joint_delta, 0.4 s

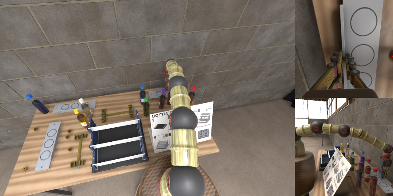R joints 34 73 11 31 0 64 79, 728 -461 783, -1 0 -100, -92 38 1, 6. Torso joints 235. Base. Camera 49 146 1722, 55 -31 -78, -50 -87 0

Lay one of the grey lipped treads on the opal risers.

R496394500557500550495494 B500500500
